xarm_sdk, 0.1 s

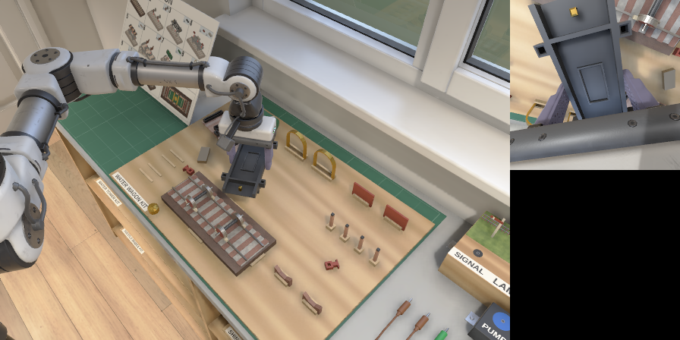R 705 -45 123, 0 0 -100, -40 92 0, 72. Base. Camera 236 -476 817, 49 44 -75, 62 -78 -5
arm.set_servo_cartesian([704.6, -45.0, 123.5, 180.0, 0.3, -156.3])
arm.set_gripper_position(554)
base.move(0.0, 0.0, 0.0)

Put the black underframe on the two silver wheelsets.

arm.set_servo_cartesian([681.2, -41.9, 130.5, 180.1, -0.1, -147.4])
arm.set_gripper_position(523)
base.move(0.0, 0.1, 0.0)
